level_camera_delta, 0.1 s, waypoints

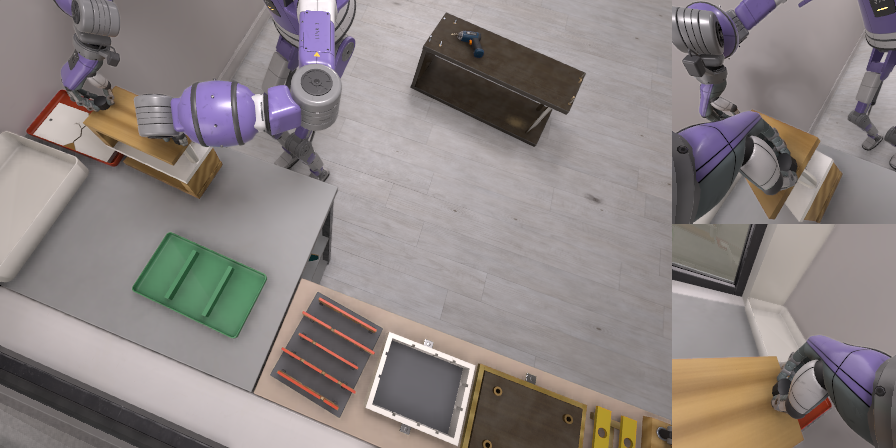R -559 735 592, 0 100 0, -91 0 -41, 21, tips 15 29 124, 21 64 125, 4 66 126, -13 59 122. L -355 735 498, 0 100 0, 60 0 -80, 22, tips 17 -29 124, 21 -66 125, 4 -65 125, -13 -59 122. Base. Camera 1721, 3 94 35, 100 -3 0

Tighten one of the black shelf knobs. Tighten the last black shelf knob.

R499500500500538501486t502528489i499485495m500488495r500500500 L500500499501538500486t499473490i499519494m501511496r500500500 B500500500
